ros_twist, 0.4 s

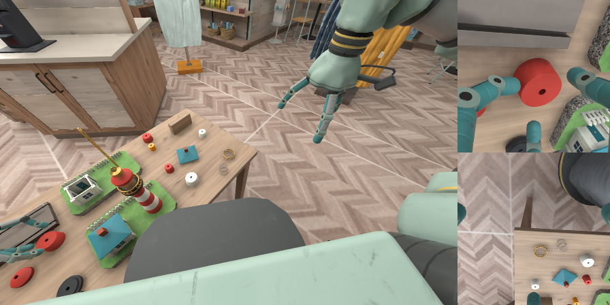R 382 -279 1082, 0 0 -100, -23 97 0, 142, tips 0 -82 147, 71 41 147, -71 41 147. L 271 577 790, 12 -36 -93, 97 -17 19, 63, tips 0 47 147, 21 -12 147, -40 -23 147. Base. Camera 98 -11 1339, 61 -10 -79, -17 -99 0

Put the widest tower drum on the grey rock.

right_twist: {linear: {x: 0.000, y: 0.000, z: 0.000}, angular: {x: 0.00, y: 0.00, z: 0.00}}
right_gripper: {position: 0.142}
right_thumb: {thumb_x: 0.000, thumb_y: 0.000, thumb_z: 0.000}
right_index: {index_x: 0.000, index_y: 0.000, index_z: 0.000}
right_middle: {middle_x: 0.000, middle_y: 0.000, middle_z: 0.000}
left_twist: {linear: {x: -0.001, y: 0.001, z: -0.052}, angular: {x: 0.02, y: 0.00, z: 0.03}}
left_gripper: {position: 0.063}
left_thumb: {thumb_x: 0.000, thumb_y: 0.000, thumb_z: 0.000}
left_index: {index_x: 0.000, index_y: 0.000, index_z: 0.000}
left_middle: {middle_x: 0.000, middle_y: 0.000, middle_z: 0.000}
cmd_vel: {linear: {x: 0.000, y: 0.000}, angular: {z: 0.000}}
